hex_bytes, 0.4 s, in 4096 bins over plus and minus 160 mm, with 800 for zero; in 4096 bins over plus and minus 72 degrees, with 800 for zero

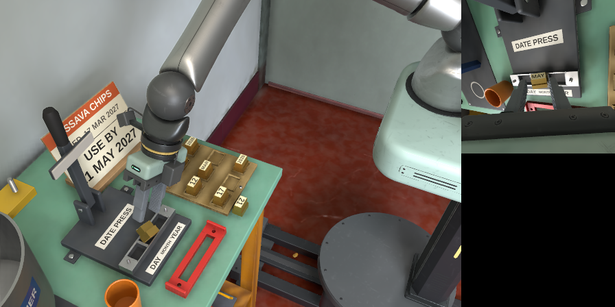R -148 690 516, -24 91 -33, 50 41 77, 35. Camera 767, 0 72 69, 100 0 0

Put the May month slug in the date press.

7FD80B8118068007C8AE8
